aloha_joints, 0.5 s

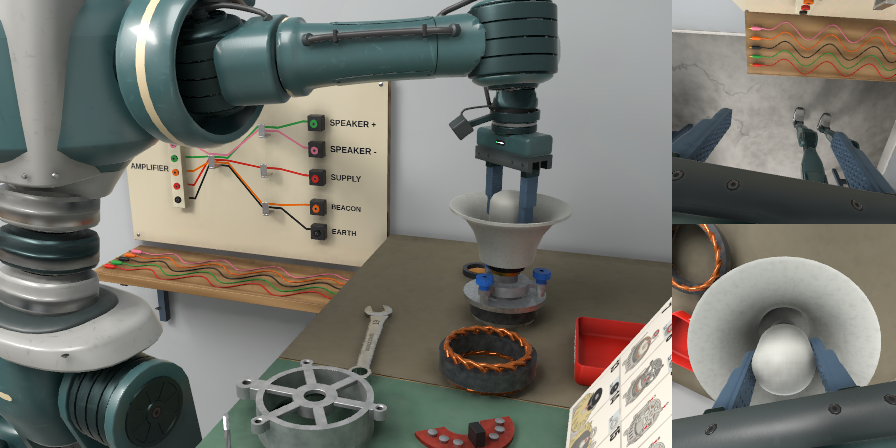R joints 105 72 -115 93 -86 79 -130, 446 -442 169, 0 -1 -100, 50 86 0, 57. L joints 73 -23 60 101 103 115 110, 442 372 250, 0 0 -100, 0 -100 0, 110. Torso joints 496. Base. Camera -543 -737 481, 81 49 -31, 51 -86 -2
[1.270, -0.410, 1.039, 1.757, 1.789, 2.012, 1.918, 1.00, 1.833, 1.262, -2.005, 1.621, -1.507, 1.383, -2.276, 0.52, 0.496, 0.000, 0.000, 0.000]

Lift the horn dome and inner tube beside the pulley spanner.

[1.267, -0.410, 1.040, 1.758, 1.792, 2.009, 1.918, 1.00, 1.827, 1.264, -2.003, 1.623, -1.510, 1.377, -1.120, 0.66, 0.498, 0.000, 0.000, 0.000]
